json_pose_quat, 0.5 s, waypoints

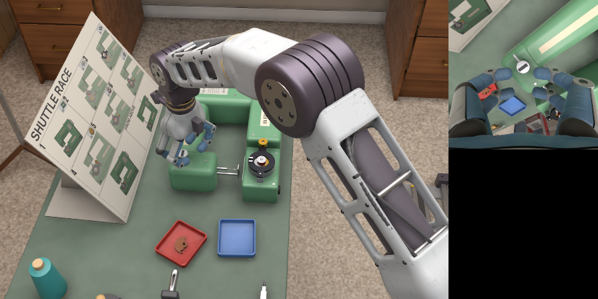R 764 -484 109, 1 -1 -100, -58 -82 0, 30, tips 19 -23 131, 18 23 131, -18 23 131, -18 -23 131. Base. Camera 550 275 999, 11 -65 -75, -99 -12 -4
{"arm": {"position": [0.764, -0.484, 0.109], "rotation": [0.003, 0.953, -0.303, 0.004], "gripper": 0.030, "thumb": [0.019, -0.023, 0.131], "index": [0.018, 0.023, 0.131], "middle": [-0.018, 0.023, 0.131], "ring": [-0.018, -0.023, 0.131]}, "base": [0.000, 0.000, 0.000]}

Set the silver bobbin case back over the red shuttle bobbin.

{"arm": {"position": [0.765, -0.485, 0.084], "rotation": [0.003, 0.954, -0.298, 0.004], "gripper": 0.021, "thumb": [0.019, -0.017, 0.131], "index": [0.018, 0.018, 0.131], "middle": [-0.018, 0.018, 0.131], "ring": [-0.018, -0.018, 0.131]}}
